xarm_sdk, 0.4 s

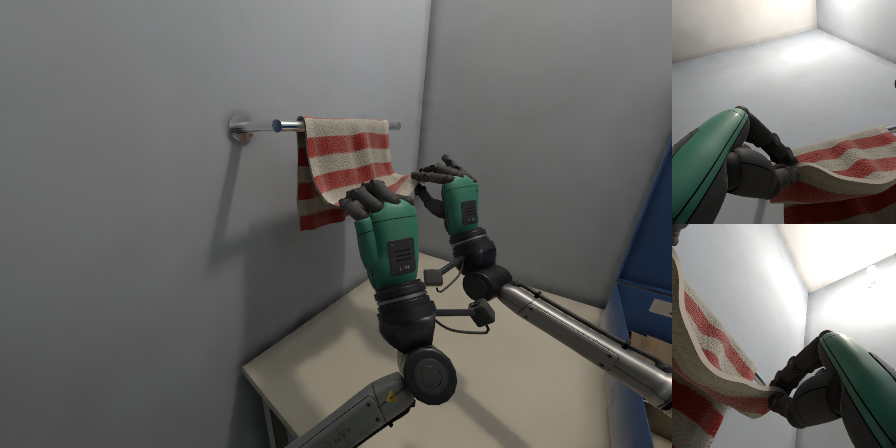R 721 -112 371, 85 47 24, -21 -12 97, 0, tips 16 34 125, 22 50 125, 7 48 126, -12 46 121, -27 88 110. L 577 -7 367, 89 40 22, 20 9 -98, 0, tips 17 -37 125, 21 -50 126, 8 -51 127, -12 -47 122, -28 -49 109. Base. Head 5 5. Camera 216 8 459, 94 9 -34, 8 -100 -2
right.set_servo_cartesian([721.0, -112.1, 371.4, 76.1, 0.0, 118.9])
right.set_gripper_position(3)
right.move_thumb(15.9, 33.8, 125.0)
right.move_index(21.8, 49.8, 125.5)
right.move_middle(7.0, 48.4, 126.2)
right.move_ring(-12.0, 46.5, 121.5)
right.move_little(-27.5, 88.0, 109.6)
left.set_servo_cartesian([577.5, -7.2, 367.5, -77.3, -0.1, -65.6])
left.set_gripper_position(0)
left.move_thumb(16.6, -36.7, 125.4)
left.move_index(21.1, -49.9, 125.5)
left.move_middle(8.4, -50.7, 127.1)
left.move_ring(-12.3, -47.3, 122.1)
left.move_little(-27.7, -48.5, 109.5)
base.move(0.0, 0.0, 0.0)
head.move(5.0, 5.0)

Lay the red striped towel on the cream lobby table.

right.set_servo_cartesian([710.4, -129.9, 412.4, 80.7, 0.2, 123.4])
right.set_gripper_position(0)
right.move_thumb(19.9, 70.6, 107.0)
right.move_index(18.5, 30.0, 115.5)
right.move_middle(4.9, 37.3, 120.1)
right.move_ring(-12.0, 46.6, 121.5)
right.move_little(-27.2, 88.2, 109.7)
left.set_servo_cartesian([566.8, -23.9, 407.4, -82.5, 0.2, -66.1])
left.move_thumb(19.8, -75.2, 105.6)
left.move_index(18.9, -29.6, 115.7)
left.move_middle(4.7, -37.2, 119.6)
left.move_ring(-12.2, -47.2, 122.1)
left.move_little(-27.6, -48.5, 109.5)
base.move(-0.1, 0.0, 0.0)
